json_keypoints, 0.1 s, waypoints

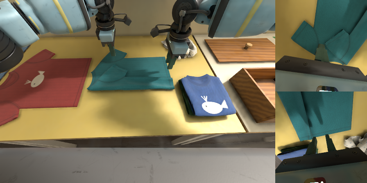R 577 -143 67, 0 0 -100, 100 5 0, 30. L 648 120 68, 0 -1 -100, -100 -5 0, 0. Base. Head 0 58. Camera 220 0 397, 53 0 -85, 0 -100 0
{"right": {"points": [576.8, -142.7, 187.5, 552.2, -144.2, 67.4, 601.8, -141.9, 67.5]}, "left": {"points": [647.5, 120.9, 188.4, 638.0, 119.5, 68.4, 658.0, 120.5, 68.5]}, "base": [0.0, 0.0, 0.000], "head": [0.001, 1.014]}

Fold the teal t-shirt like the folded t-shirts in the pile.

{"right": {"points": [580.3, -142.7, 185.6, 554.4, -144.4, 65.9, 604.0, -141.9, 65.4]}, "left": {"points": [650.9, 120.9, 185.6, 640.6, 119.5, 65.6, 660.5, 120.5, 65.5]}, "base": [67.6, 0.0, 0.000], "head": [0.000, 1.011]}
